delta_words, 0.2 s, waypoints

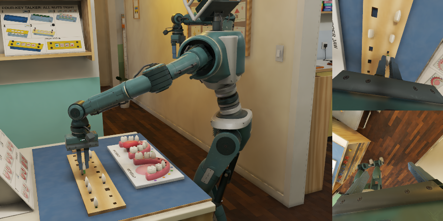R 65 206 2034, 0 100 0, 36 0 93, 110. L -313 510 1163, -1 100 1, -93 0 -38, 12. Base. Camera 1371, -1 26 97, 100 2 0

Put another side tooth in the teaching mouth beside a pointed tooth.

R right 0 L right 20 up 34 away 4 tipaway 0 close 4 B500500500
